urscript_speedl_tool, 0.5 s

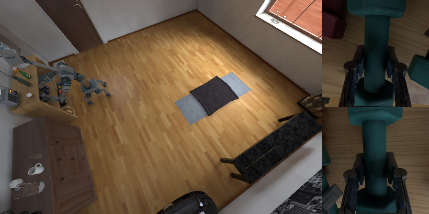R -2308 1719 993, -24 88 -41, -47 27 84, 30. L -2202 1722 936, -40 92 -5, -70 -27 66, 30. Base. Camera 2246, -3 91 41, 100 3 0

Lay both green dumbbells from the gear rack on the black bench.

speedl(in_tool([-0.099, 0.004, -0.052, 0.00, 0.00, 0.00]), a=5) # right
rq_move(255) # right
speedl(in_tool([-0.078, -0.028, -0.040, -0.03, -0.02, 0.04]), a=5) # left
rq_move(200) # left
set_base([0.000, 0.000, 0.000])
